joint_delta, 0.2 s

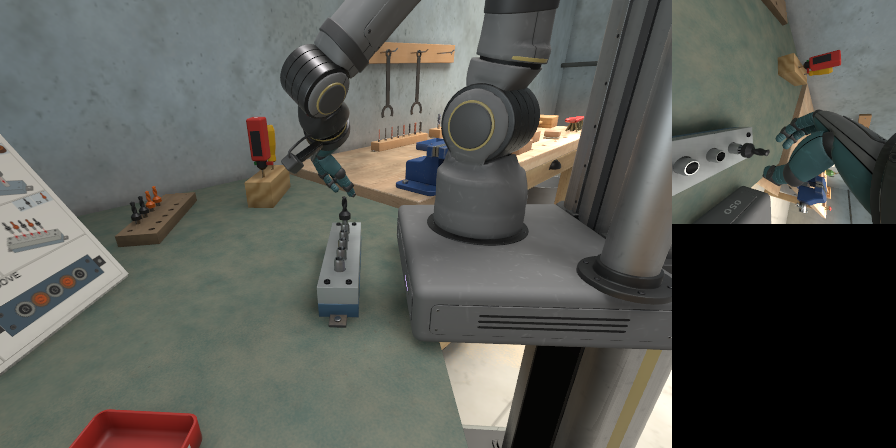R joints -137 12 -117 142 -35 67 87, 273 -40 995, -43 -25 -87, 51 -86 0, 35, tips 12 15 104, 21 63 106, 5 63 106. Torso joints 580. Base. Camera 225 517 1167, 11 -91 -39, -99 -10 -4

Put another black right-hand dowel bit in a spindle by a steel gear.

R491535482491528508457501t500500500i500500500 B500500500
